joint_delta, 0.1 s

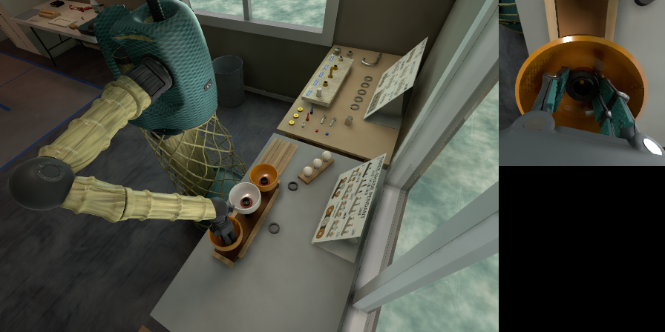R joints 131 66 4 123 -105 -43 -17, 481 -477 139, 0 -2 -100, 93 -37 0, 51. Torso joints 831. Base. Camera 828 -752 1144, -33 51 -80, 90 43 -10

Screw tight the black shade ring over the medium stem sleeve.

R493543533503478464767490 B500500500
